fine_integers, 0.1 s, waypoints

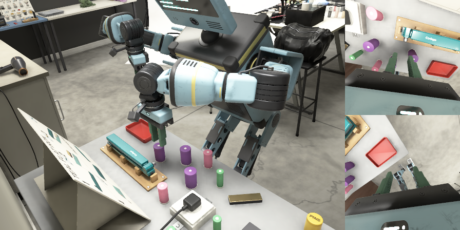R 382 -159 183, -1 0 -100, -37 -93 0, 55. L 538 147 129, -1 1 -100, 0 -100 -1, 29. Base. Camera 933 732 644, -53 -67 -52, -75 65 -8
38233,-15893,18285,30826,-5914,-90,5506,53761,14712,12926,-31330,-18,163,2870,0,0,0

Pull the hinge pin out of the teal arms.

40616,-15822,17713,30235,-8486,-8,5506,56032,14308,9531,-31418,-1,-2,2870,-31,-8,1
